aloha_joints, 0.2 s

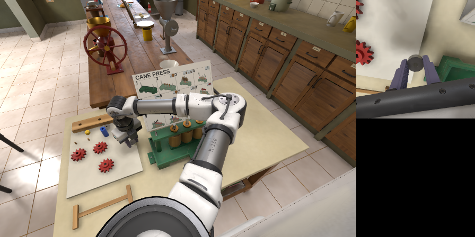R joints 55 89 -100 116 -95 81 36, 675 21 79, 1 0 -100, 43 -90 0, 29. Torso joints 669. Base. Head -22 49. Camera 242 -29 678, 61 -25 -75, -37 -93 0
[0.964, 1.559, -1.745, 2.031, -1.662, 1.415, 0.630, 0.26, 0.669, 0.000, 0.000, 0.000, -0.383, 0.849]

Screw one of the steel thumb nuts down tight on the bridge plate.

[1.048, 1.618, -1.670, 2.032, -1.574, 1.459, 0.537, 0.00, 0.669, 0.000, 0.000, 0.000, -0.382, 0.849]
